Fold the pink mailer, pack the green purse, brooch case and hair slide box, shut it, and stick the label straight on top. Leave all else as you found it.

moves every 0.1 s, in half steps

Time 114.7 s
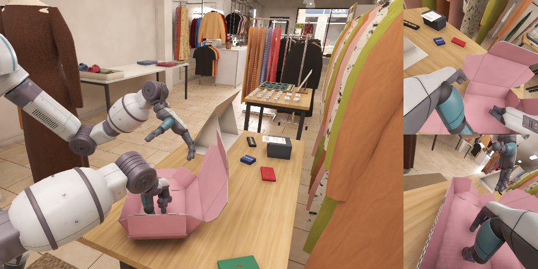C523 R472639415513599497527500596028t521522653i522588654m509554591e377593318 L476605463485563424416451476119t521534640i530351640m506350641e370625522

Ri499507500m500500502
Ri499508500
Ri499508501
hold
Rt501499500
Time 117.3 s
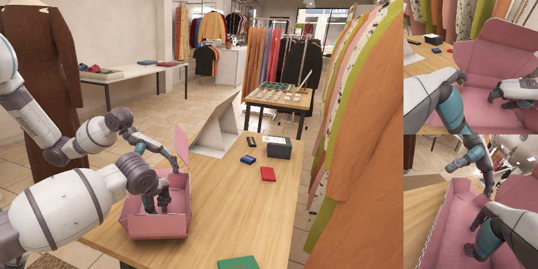C523 R473639416513599498527498596019t521532652i522590655m509554583e377594318 L460625450514573433404492472119t521533641i531351641m505351642e336642523

Ri500502500m500500504 L499536497510500467500
Rt501491501m500500504 L501526498505500478500i498501500
L503514499
Rt501492501i500502500m500500503
Li497501501
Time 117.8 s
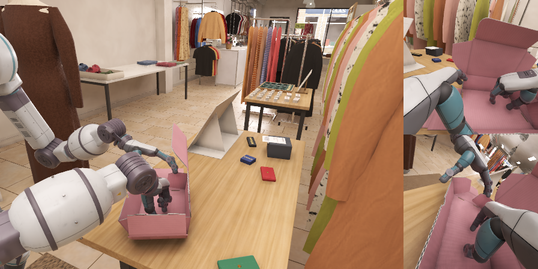C523 R473639416513599498527499596022t521530652i522591654m509554589e377594318 L460629450526573437405510472119t521533641i530351641m505352642e327644523

Lm501500501
Rm500500501 L504504502t500496502i499504503m501502503
L508502506t500493504i500508505m501506505
Rm500500501 L512500507t500490506i500511507m500509507
L512498507t500491506i499512508m500511508
L513500505t500500501i499512507m500512507
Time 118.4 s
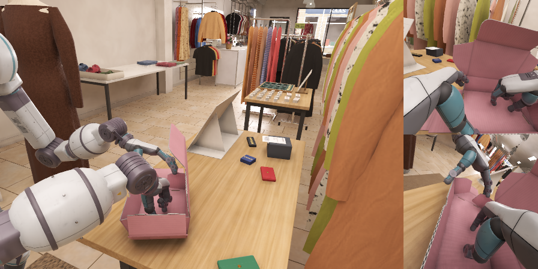C523 R473639416513599497527499596023t521529652i522591654m509554591e377593318 L461628452526573436405510472119t522525646i531361648m505359649e328644524

L513502505t500508495i499512506m500513506
L513504505i499507503m501507503
L513504505i499504502m501506502
L514504504t500498500i499499499m501500500
L514504504t500492503i498502500m501502500
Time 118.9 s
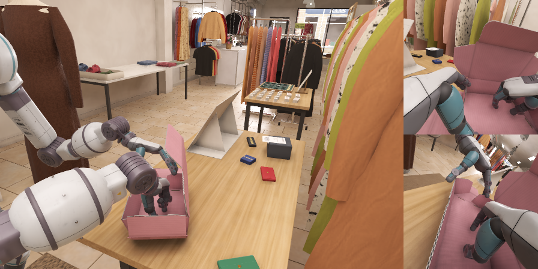C523 R473639416513599497527499596023t521529652i522591654m509554591e377593318 L463627453526572436405510472119t522532642i531373654m505370654e330643525

L512506503t500488505i498505502m500504501
Lt500489504i498506502
L506506501t500492503i498507502m501506501
Lt500494503
hold
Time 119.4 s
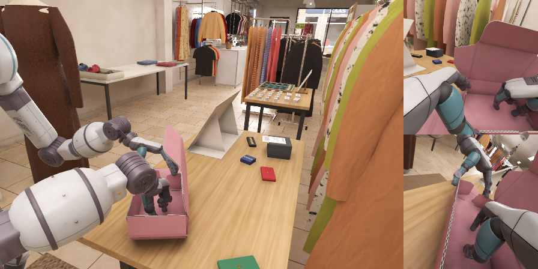C523 R473639416513599497527499596023t521529652i522591654m509554591e377593318 L464627453526573436405510472119t522519647i531380656m505375655e331643525

Lm501502500
Lt500495501i499502500m501502500
Lt500495501
Lm501503500
L503504499499500502500t499496502i499502501
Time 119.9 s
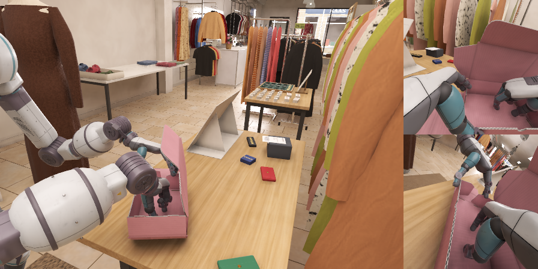C523 R473639416513599497527499596023t521529652i522591654m509554591e377593318 L464627453526573436405509472116t522515648i531382656m505376655e331643525

hold
hold
Lt500495501i499505499m501506500
Lm501505500
Lt500495501i499503499m501505500
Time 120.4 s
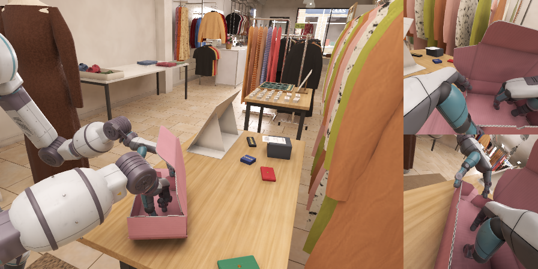C523 R473639416513599497527499596023t521529652i522591654m509554591e377593318 L464627453526573436405509472107t522510650i531387657m505379654e331643525

Lt500495502i499502499m501505500
Lt500495502i499502500
Lm501506500
Lt500489504i499509499m501513500
Lt500491504i499507499m501512500
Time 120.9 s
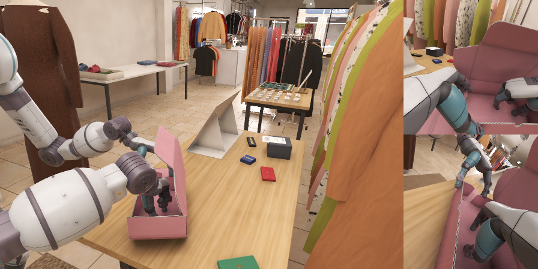C523 R473639416513599497527499596023t521529652i522591654m509554591e377593318 L464627453526573436405509472101t522507652i530390656m505382654e331643525

Lt499495502i499504499m501509500
Lt500497500m500503500
Lt500499500i500498500
R498512495 Lt500501499i500497499m500500501
R497480497498498499500 Lt500501500m500499500
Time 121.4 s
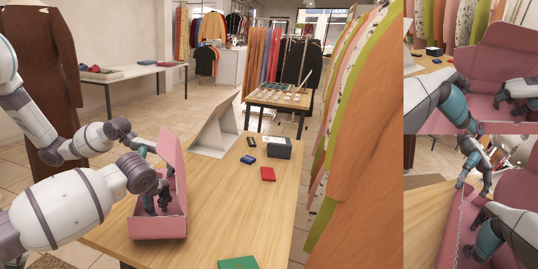C523 R473639416513599497527499596025t521528652i522592654m509554591e377593318 L464627453526573436405509472090t521505654i530396655m506392654e331643525

R493442501497492497500 Li500498500m500501500
R485402511498484488500i500501501m500500502 Lt500499500
R476390511498476484500t500498501
R476396494502472486500
R487406469507472490500
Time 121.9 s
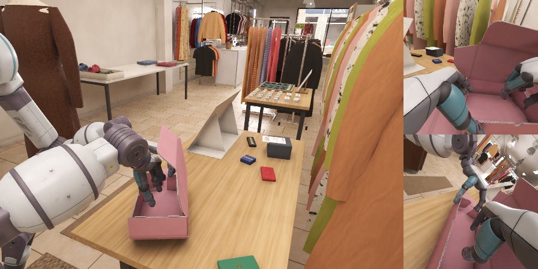C523 R469621417522598498515499599031t522522653i522594655m509554592e378586314 L464627453526573436405509472092t521505654i530394655m506392654e331643525

R499414436513474495500
R506420415520476500500
R509426402521478502500
R512438401522478505500e479476467
R512462394523480503500e476486470
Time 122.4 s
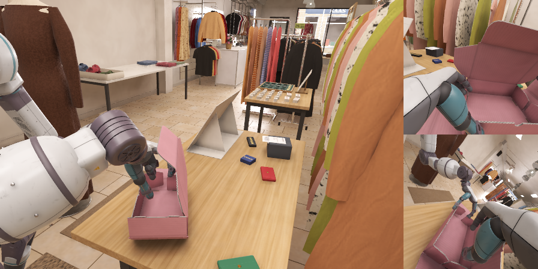C523 R469598398524595518491483598032t522521654i522594655m509554593e373580304 L464627453526573436405509472092t521505653i530394655m506393654e331643525

R513490388526486505500e470502474
R512518381529490504500e464516478
R515530383531492504500
R518540392534492506500
R521548411541490507500
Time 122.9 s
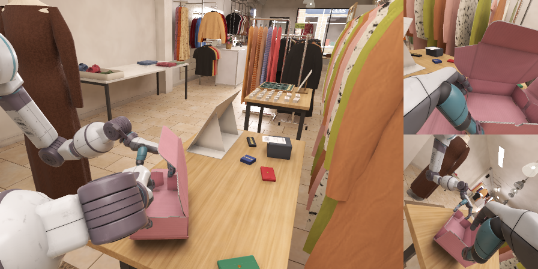C523 R472600371518588545483458589032t522521654i522594655m509554593e366583300 L464627453526573436405509472092t521505653i530394655m506393654e331643525

R522558438548488510500
R519570465552488511500
R515586491546490509500
R505590513537492505500e531542565
R500572535523494503500
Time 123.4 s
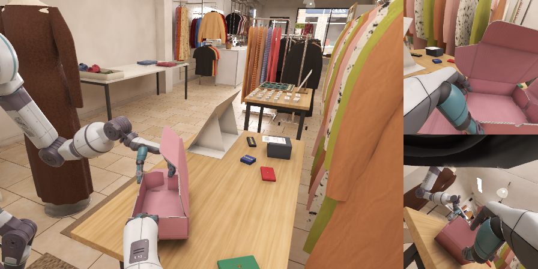C523 R476616365507563577479426563032t522521654i522594655m509554593e372595315 L464627453526573436405509472092t521505653i530394655m506393654e331643525

R498540551510498502500
R495510563
R493490567
R493486567 Lt500505499i500484500m500480500
R494490565e490514502 Lt500504500i500481500m500487500
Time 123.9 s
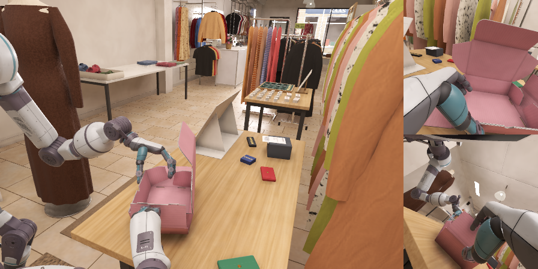C523 R475619378506560580479423560032t522521654i522593655m509554593e372601320 L464628453526573436405509472091t521505653i530394655m506393655e331643525

R489500561498500499500 Lt500497500i500491499m500492500
R486506553i500501500 Lt500497500i500497499m500498499
R482510547498502499500i499501499 Lt500501500i500497499m500495500
R483512540494502499500 Lt500506499i500496500m500493500
R486510533487504499500 Lm500495500
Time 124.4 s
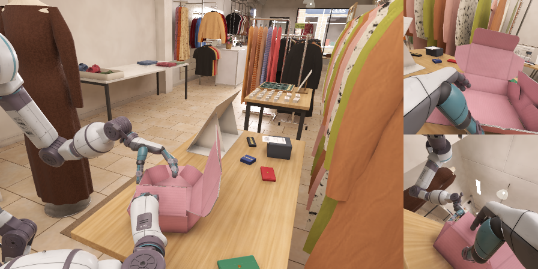C523 R472620392507562578479424562032t522521654i521594654m509554593e368605320 L464628453525573436404509472111t521508653i530376655m506377655e331643525

R491506527479504498500 Li500498500
R496502520471506496500e492476468
R498500514471506496500
R499500506481504498500
hold
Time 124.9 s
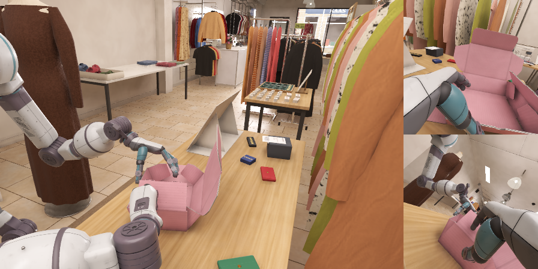C523 R470621397511576564480439576033t522521654i521595654m509554593e367601314 L464627453526573436405509472117t521511653i530373654m505373654e331643525

Ri500500501
hold
R500500500
Ri500499500
hold
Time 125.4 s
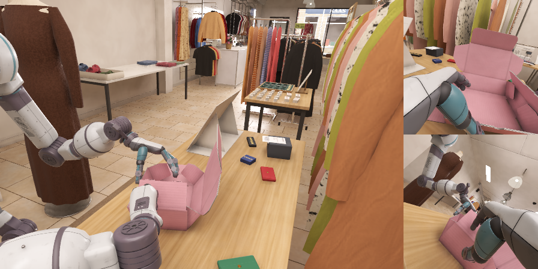C523 R470622397511577563481439577033t522521654i521595655m509554593e367601314 L464628453526573436405509472117t521511653i530373654m505373654e331643525

R497498501
hold
hold
hold
hold
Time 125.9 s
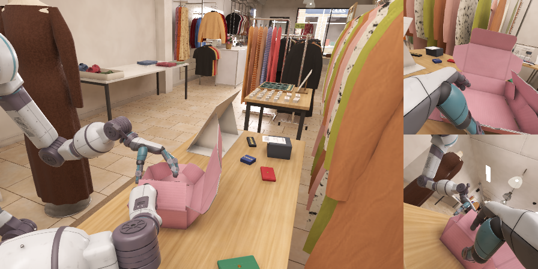C523 R470621397511577563481439577032t522521654i521594655m509554593e366601314 L464628453526573436405509472117t521511653i530373654m505373654e331643525

hold
hold
hold
R501490472511516500500 Lt500502499i500498499m500498500
R503482442522528500500i500499499 Lt500505498i500494498m500494499
R498484419522524500500 Lt500509496i500491496m500491497
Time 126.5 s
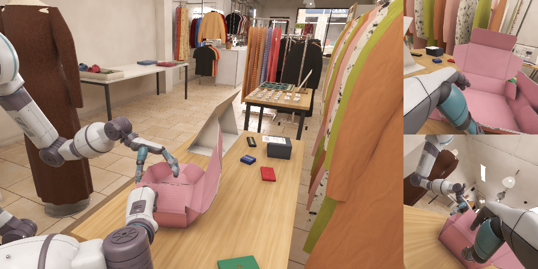C523 R470619392517573567488434575032t522521654i521594655m509554593e361603311 L465628454525573436404508472119t521512652i530371654m505371654e331643525

R495484420i500501500e465494470 Lt501511495i500490495m500489495
R496458438494506499500e484464456 Lt500513493i500489493m500489493
R498426464476506501500i500501501e495438446 L502498501t500511493i500488492m500489492
R492402503461508501500e507418442 L499476502t498509494i500491493m500491493
R490400535450510500500 L499452502t497505497m500495496
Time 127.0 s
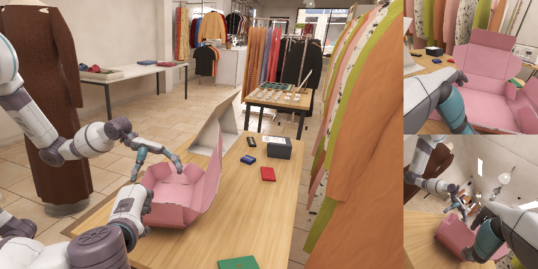C523 R470607380522579558494442581033t522521654i521595655m509554593e356593300 L464626453525573436404508472119t521529643i530355644m505355645e332642525

R489412567445512501500 L501440503t500502498
R493432588445512501500 L508442508499502506500
R498464608456510501500 L532440527496506520500
R503492614468508499500 L559440549493510536500
R507514621476506501500e572490555 L578448566490514550500
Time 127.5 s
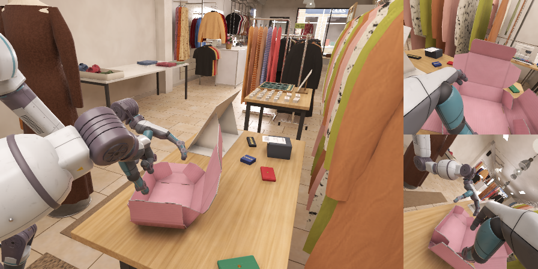C523 R468593397525595521502477597032t522521654i522595655m509554593e371578301 L468612456518573434404500474119t521529642i530353642m505353643e348636528

R509516612480506502500 L586460574489516556500
R504510573487504501500 L588476579488516558500
R501504529 L583488577490514554500
L553494549493510536500
hold
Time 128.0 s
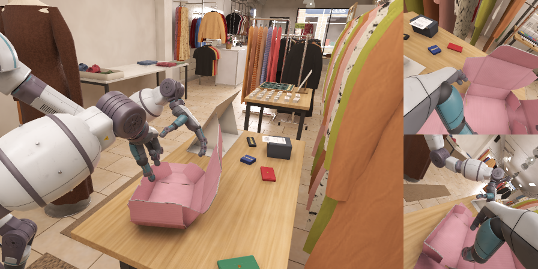C523 R469596415525597508506491599032t522521654i522595655m509554593e380576309 L487605475474563427413451489119t521529642i530353642m505353643e379614531

hold
hold
hold
L502502501
hold
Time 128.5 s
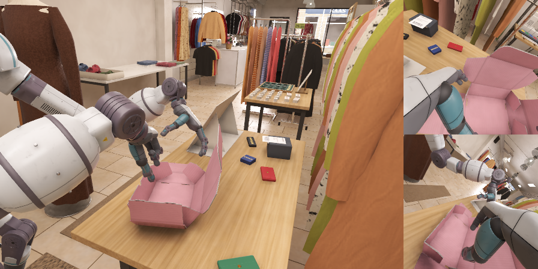C523 R469596415525597508506490599032t522521654i522595655m509554593e380577309 L487605475473564428413451489119t521529642i530353642m505353643e379613531

R501500498
R501500498
hold
hold
R510544522498516506500 L493506501501500498500t500501500i500501501m500501501
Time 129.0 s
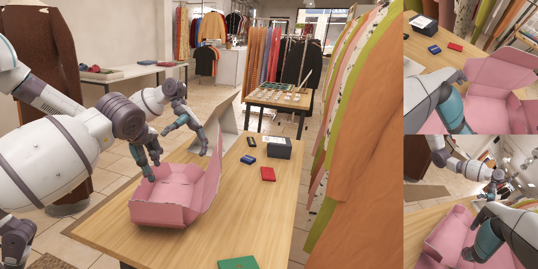C523 R469596415525597508506490599032t522521654i522595655m509554593e380577309 L487605475474564428413451489119t521529642i530353642m505353643e379613531

R519590541495532513500 L487508501501500494500
R522620551494538515500 L488508502
R522618544493534512500
R518622538493532510500e508542543
R516618533494528508500e505540539
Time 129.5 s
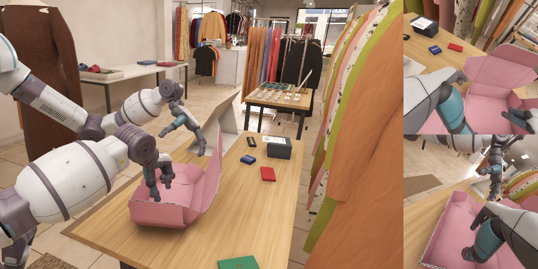C523 R474625425514599497536498593032t522521654i522595655m509554593e383586319 L486606476475565428412454489119t521530642i530354643m505354644e377615532

R509598524496520505500
R504572515
R500550504500504500500
R497542501
R500526500
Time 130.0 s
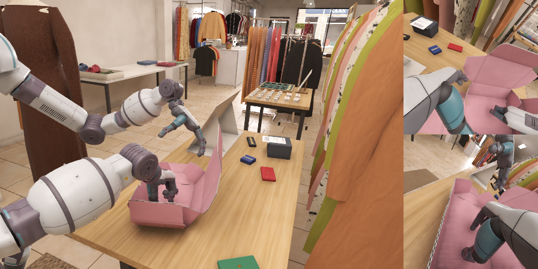C523 R475639427512599495542500591033t521521653i522594655m509554593e382593324 L485606475475565428412454489119t521530642i530354643m505354644e377615532

hold
R500520500t500501500
hold
hold
Ri500501500 L498520484
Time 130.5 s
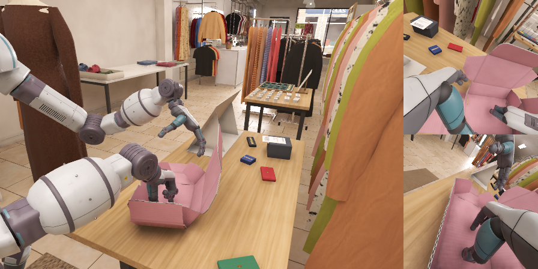C523 R475639428512599495542500591033t521521653i521594655m509554593e382593324 L485606475475565428412454489119t521530642i530354643m505354644e377615532

R500522500t500502499i500501499 L496536468
L490542461
Rt501503500 L489530465
L480524470502500496500
Ri500500501 L472522473502500490500
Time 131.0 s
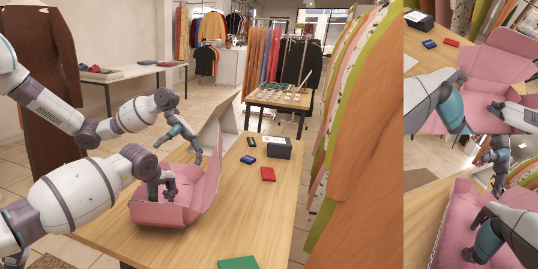C523 R475639428511599494543500590033t521521653i521595654m509554593e383593324 L481614467476566428411456489119t521530642i530354643m505354644e373620529

L465524481503500484500
Rt501504500 L462524488502500479500
L463526495502500475500i499500500m501500500
L470528498501500472500
L483530499503500468500i498500500
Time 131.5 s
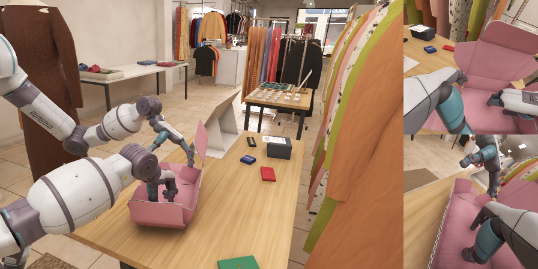C523 R475639428512599495542500591033t521521653i521594654m509554593e382593324 L473619465492571430404476488119t521530642i531354643m506353644e358630531

Rt501505500 L492532499503500467500
L494534498504500465500
L494532498503500467500
R500522500 L498524499502500479500
Rt501505500 L502512501499500491500
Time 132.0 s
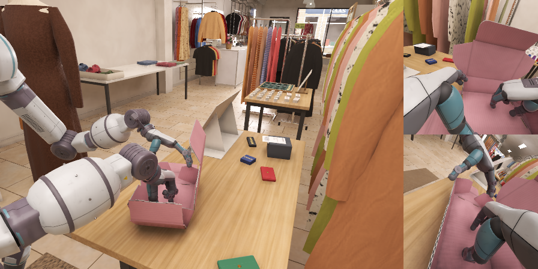C523 R475639427512599495542500591033t521521653i521594655m509554593e382593324 L472625464510573433401502487119t521530642i530354643m506353644e342637532

L504506500
Lm501500501
hold
Rt501505500
L506504501t500496503i499504503m500504503
Rt502506500 L507502503t500493505i500507506m500507505
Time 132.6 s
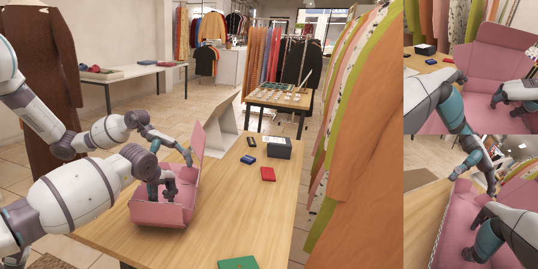C523 R475639427512599495542500591033t521521653i521595655m509554593e382593324 L472625465511573432401503487119t521529643i530355644m506354646e342637531

L509502504t500490506i500510507m500507504
L509502504500500500500t500495504i499507504m500507504
L511504505t500505496i499507503m500507503
L512504503t499504496m500501500
L510506502t498499498i499505502m500501499
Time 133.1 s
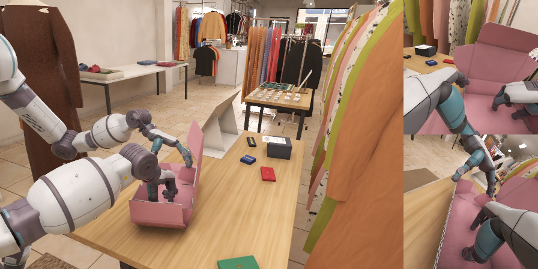C523 R475639427512599494542500591032t521521653i521595655m509554593e382593324 L474625466511573432401503487119t522529643i531365650m505362650e343637532

Ri500499501 L510504502500500500500t499495501i499504501m501501499
Lm501502501
Ri500499500 Li499503501
Rt502506499
Lt499499501m500502501
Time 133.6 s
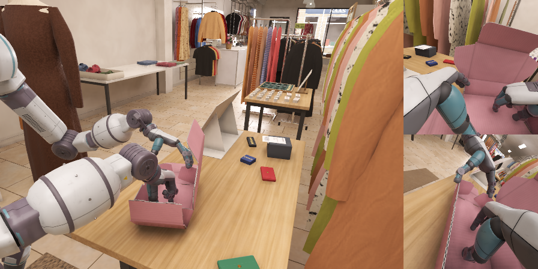C523 R475639427512599495542500591032t521522653i521594655m509554593e382593324 L475625466511573432401503487119t522524645i530369652m506363650e343636532

L504506500t499498501i500502501
R500516500
R497486501498498499500 Lt499498501m500502501
R496448505499494497500 Lt499498501i499501501
R490406513498484490500t500499500 Lt499498501i499501501m501502501
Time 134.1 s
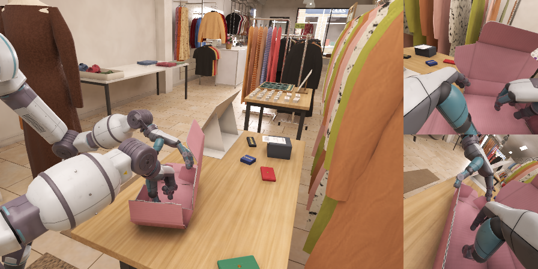C523 R475633428513599495540500592027t523527653i521594655m509554593e383592323 L475625466511573432401503487119t522522646i531371653m505364651e343637532

R480388516496474485500t499496501e519452482 Lt499496501i499502501m501503501
R476392501498470484500t499495501 Lt500495502i499504502m501504502
R481400472504472486500 Lt500495502
R489412439512474492500t499498500 Lt500493503i499506502m501506502
R495418415519476497500 L501500498t499496502i499503501m501504502
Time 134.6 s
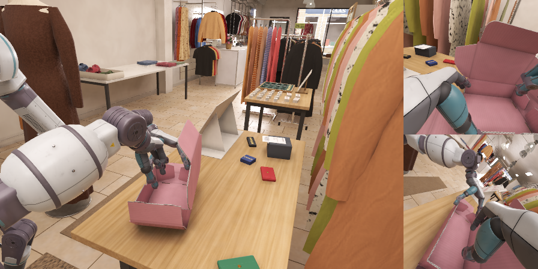C523 R471607422526597502517493598032t522522654i521594655m509554593e383581315 L475625466511573432401503487119t522516649i530376655m505368653e343636532

R496424403522476500500 Lt499499500i499501500
R496432398522476499500 Lt500502500i500498500
R496458392524480499500 Lt500503499
R497488386526486500500 Lt500502500i500496499
R495516378530490502500e427516452
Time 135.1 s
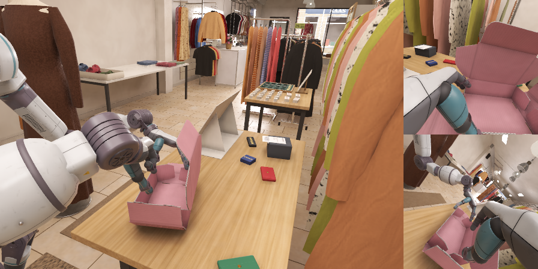C523 R469595398525593527500473596032t521521653i521594655m509554593e370579301 L475625466511573432401503487119t521519648i530375655m506368654e343636532

R497530379532490501500 Lt500501500
R501542390538490499500
R506550409546490500500
R511562437551490502500 Lm500501500
R516572463553488503500
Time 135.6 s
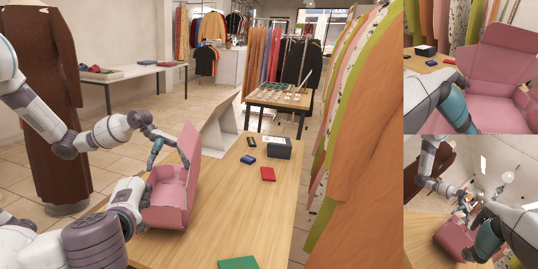C523 R470605377522576561491439579032t521521653i521594655m509554593e357590298 L475625466511573432401503487119t521520648i530375655m505368654e343636532

R512586492547490503500e512574564
R508590512537492500500e514564565
R506568537522496500500e511548550
R505538554509498499500e510532537
R505506565e508516521
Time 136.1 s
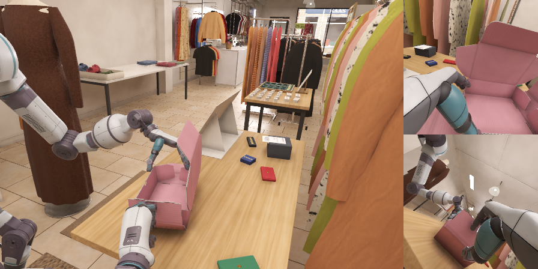C523 R472620384518560578487423562032t521521653i521594655m509554593e360605312 L475625466511573432401503487119t521520648i530374655m505368654e343637532

R503490569e508508517
R505486570i500501500e510508517
R505490565e509510519 Li499499500
R503496543e507508514
R501498518
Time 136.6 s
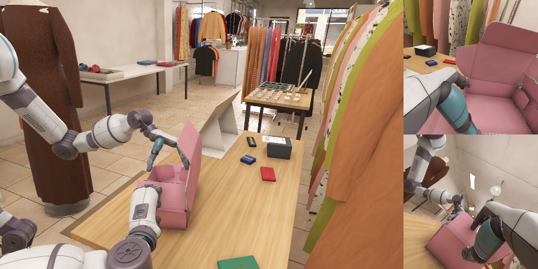C523 R473618399518560578488423563032t521521653i522594655m509554593e362607317 L475625466511573432401503487119t521521648i530375655m505368654e343636532

hold
hold
hold
L496508494501502494500i500499500m501502501
L490512487502504490500t500495502i500501501m501503501
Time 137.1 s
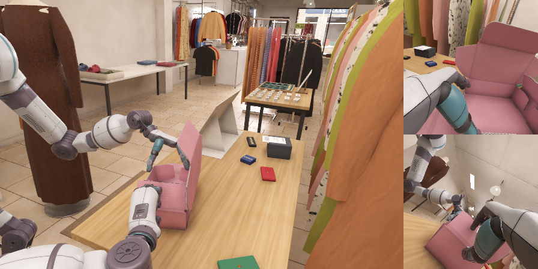C523 R473617398518560578488423563032t521521653i521594655m509554593e362607317 L475626465513573433401506488119t521520648i531375655m505368654e343637532

L489514489t500491503i499504501m501505501
L494510493t500489503i499506501m501506501
L496510498
Lt500494501i499501500m501505501
L497506501t500496501i499498499m501505501
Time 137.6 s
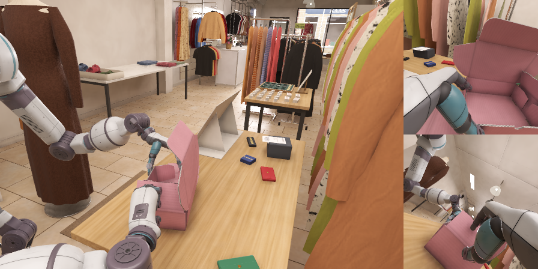C523 R473617398518560578488423563032t521521653i521594655m509554593e362607317 L473628464514573433401508489111t522509651i530386658m505371654e340638532

Li499497499
hold
Lt499491504i499503498m501511500
Lt499495503i499501497m501510500
Lt499499501i499499497m501508500
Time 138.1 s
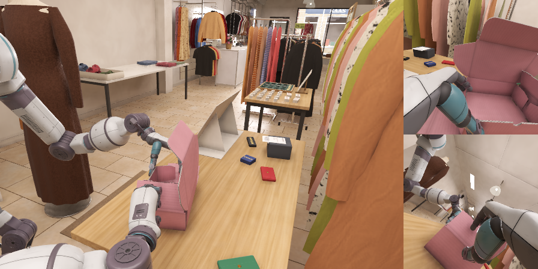C523 R473617398518560578488423563032t521521653i521594655m509554593e362607317 L473628465514573433401508489101t521505654i530391656m505376654e340638532

Lt500496500i500484498m501499500
Ri500499500 Lt500493500i499486500m501500501
L501502498
R496504509500502500500 Lt500494501i499498500
R490508524497506501500 Lt500492501i499501500m501506501
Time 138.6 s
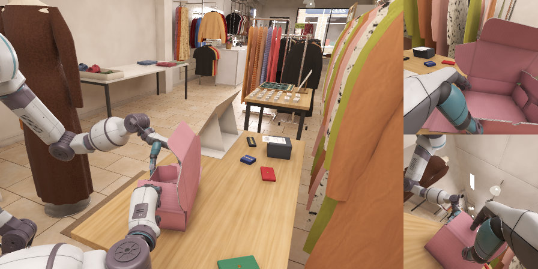C523 R473618399519560578488423563032t521521653i521594655m509554593e362607317 L473628464514573433401508489103t521500654i531380656m505372654e339638532

R484512537497508501500 Li499502500
R483512540496508500500i500500499
R484512537491508501500 Lm501506500
R490506528484508502500 Lt501498500i499499500m501505500
R495502522477508503500i499501500e504468471 Lt501501499i499497499m501504500
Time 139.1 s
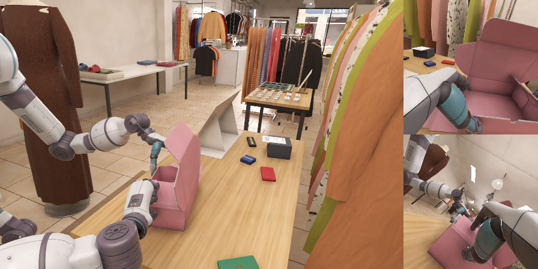C523 R469620408523567570494429570032t521521653i522593654m509554593e357609315 L473628464514573433401508489097t521496655i531382657m505375654e340638532

R501500518471506503500 Lt501502499i499496499m501503500
R502500512473506502500i499501501 Lt500503499
Ri499501501 Lt500507500
Lt500507500
R500502500499500502500 Lt500508500i499494498
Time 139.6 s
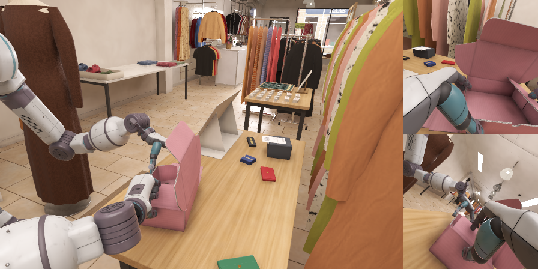C523 R469621409524577559497439579033t521521653i521595655m509554593e359602310 L473628464514573433401508489106t521504654i531381656m504374654e339638532

Li498493497m502504500
hold
Ri500499500 Lm502505501
Li498494498m503507501
Rt500501500i500498500
